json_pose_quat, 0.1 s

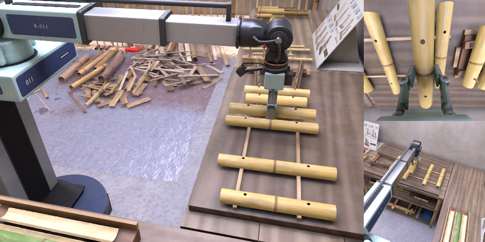R 892 20 131, 0 0 -100, 0 100 0, 41. Camera 889 -838 670, -25 79 -56, 96 26 -6
{"arm": {"position": [0.892, 0.020, 0.131], "rotation": [0.002, 0.000, 1.000, -0.002], "gripper": 0.041}}

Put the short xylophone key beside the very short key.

{"arm": {"position": [0.896, 0.093, 0.133], "rotation": [0.001, 0.001, 1.000, 0.000], "gripper": 0.031}}
